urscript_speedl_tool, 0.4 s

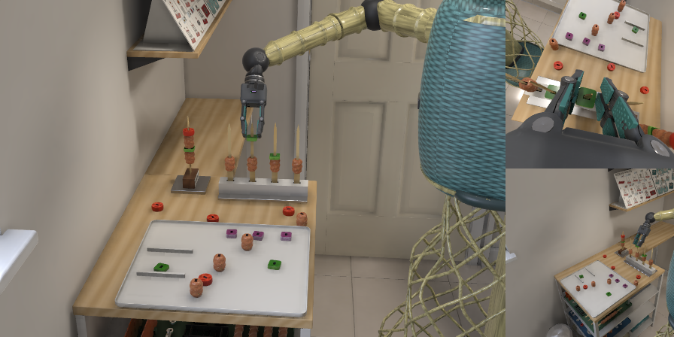R -6 822 2001, -6 79 -61, -100 -1 8, 33. Base. Camera 1049, 0 43 90, 100 0 0

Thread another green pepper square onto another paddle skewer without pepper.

speedl(in_tool([-0.081, 0.000, 0.106, 0.00, 0.00, 0.00]), a=5)
rq_move(203)
set_base([0.000, 0.000, 0.000])
